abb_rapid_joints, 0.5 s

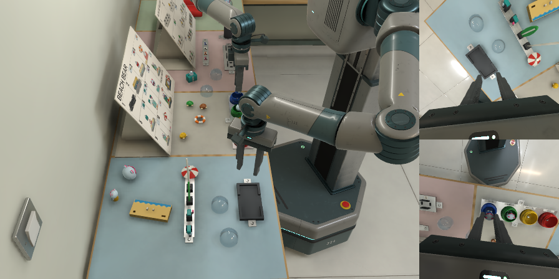R joints 67 32 -93 135 -115 93 121, 378 -104 82, 0 0 -100, 32 95 0, 27. L joints 81 57 -94 114 80 -81 -79, 534 320 127, 0 0 -100, 69 -73 0, 42. Torso joints 774. Base. Camera 928 1011 1061, -25 -65 -72, -93 36 1
T_ROB_R: MoveAbsJ [67.0,32.1,-93.2,134.8,-114.8,93.1,121.4], vmax, fine, tool0;
T_ROB_R: g_MoveTo 27.0;
T_ROB_L: MoveAbsJ [80.9,57.4,-94.4,114.0,80.5,-80.8,-79.1], vmax, fine, tool0;
T_ROB_L: g_MoveTo 42.2;
Set_torso [774.0];
Set_base [0.0,0.0,0.0];

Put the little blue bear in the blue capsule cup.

T_ROB_R: MoveAbsJ [63.6,32.6,-95.1,132.5,-119.7,90.9,119.4], vmax, fine, tool0;
T_ROB_R: g_MoveTo 20.7;
